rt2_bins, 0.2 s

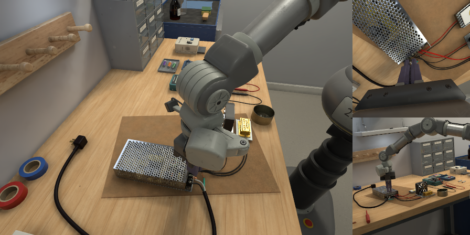R 666 -147 964, 0 0 -100, -97 -26 0, 6. Camera 835 38 1360, -39 -61 -69, -84 55 -1

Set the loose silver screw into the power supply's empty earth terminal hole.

0 127 128 126 129 128 176 240
